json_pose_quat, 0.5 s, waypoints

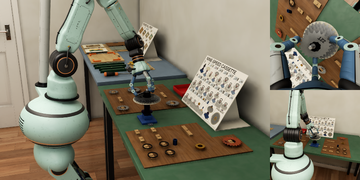R 354 -136 153, 4 -48 -88, 7 88 -47, 88, tips 0 -53 147, 46 26 147, -43 25 147. Base. Camera -362 -1550 718, 40 86 -33, 91 -42 -1
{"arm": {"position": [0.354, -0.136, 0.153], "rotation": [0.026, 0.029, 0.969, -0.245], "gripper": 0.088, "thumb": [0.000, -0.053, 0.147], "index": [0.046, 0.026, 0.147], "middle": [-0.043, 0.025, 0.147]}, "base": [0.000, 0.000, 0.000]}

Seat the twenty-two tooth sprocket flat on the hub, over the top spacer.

{"arm": {"position": [0.354, -0.135, 0.160], "rotation": [0.021, 0.029, 0.977, -0.209], "gripper": 0.073, "thumb": [0.000, -0.047, 0.147], "index": [0.040, 0.023, 0.147], "middle": [-0.036, 0.021, 0.146]}}
